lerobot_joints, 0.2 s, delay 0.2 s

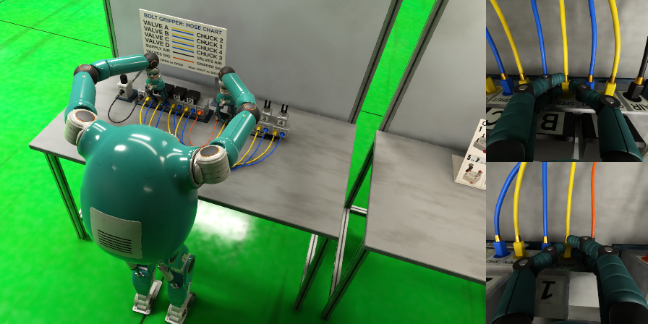R joints 90 29 -70 51 86 -95 -53, 575 -115 67, -12 -6 -99, -6 100 -6, 4, tips 0 -11 144, 12 7 145, -12 13 147. L joints 86 53 -75 72 93 -79 -57, 577 228 65, 3 -7 -100, 6 100 -7, 5, tips 0 10 145, 12 -11 146, -12 -13 148. Torso joints 477. Base. Camera -794 -511 1293, 67 14 -73, 29 -95 8
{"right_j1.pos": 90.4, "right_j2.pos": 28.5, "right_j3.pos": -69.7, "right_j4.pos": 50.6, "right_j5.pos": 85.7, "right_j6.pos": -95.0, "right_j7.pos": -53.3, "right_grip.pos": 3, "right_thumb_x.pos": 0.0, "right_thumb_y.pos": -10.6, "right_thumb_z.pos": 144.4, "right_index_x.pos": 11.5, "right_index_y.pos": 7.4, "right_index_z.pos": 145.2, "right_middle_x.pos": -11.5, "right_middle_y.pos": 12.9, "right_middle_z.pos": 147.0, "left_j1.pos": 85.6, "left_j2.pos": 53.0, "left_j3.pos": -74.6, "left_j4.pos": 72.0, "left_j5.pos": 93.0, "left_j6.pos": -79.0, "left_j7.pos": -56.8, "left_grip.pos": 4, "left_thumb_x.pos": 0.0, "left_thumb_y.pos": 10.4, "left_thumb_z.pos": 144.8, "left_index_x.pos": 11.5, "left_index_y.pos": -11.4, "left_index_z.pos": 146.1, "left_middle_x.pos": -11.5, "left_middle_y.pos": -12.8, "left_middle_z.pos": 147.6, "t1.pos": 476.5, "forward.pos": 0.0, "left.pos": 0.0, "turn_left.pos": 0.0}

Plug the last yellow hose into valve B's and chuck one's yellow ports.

{"right_j1.pos": 92.1, "right_j2.pos": 30.9, "right_j3.pos": -71.1, "right_j4.pos": 54.8, "right_j5.pos": 88.4, "right_j6.pos": -95.6, "right_j7.pos": -50.7, "right_grip.pos": 9, "right_thumb_x.pos": 0.0, "right_thumb_y.pos": -13.6, "right_thumb_z.pos": 144.6, "right_index_x.pos": 11.5, "right_index_y.pos": 11.6, "right_index_z.pos": 145.2, "right_middle_x.pos": -11.5, "right_middle_y.pos": 16.0, "right_middle_z.pos": 146.9, "left_j1.pos": 86.6, "left_j2.pos": 55.0, "left_j3.pos": -74.0, "left_j4.pos": 75.3, "left_j5.pos": 93.5, "left_j6.pos": -80.3, "left_j7.pos": -55.2, "left_grip.pos": 14, "left_thumb_x.pos": 0.0, "left_thumb_y.pos": 18.4, "left_thumb_z.pos": 145.9, "left_index_x.pos": 11.5, "left_index_y.pos": -16.6, "left_index_z.pos": 147.1, "left_middle_x.pos": -11.5, "left_middle_y.pos": -16.5, "left_middle_z.pos": 147.2, "t1.pos": 475.8, "forward.pos": 0.1, "left.pos": 0.0, "turn_left.pos": 0.0}
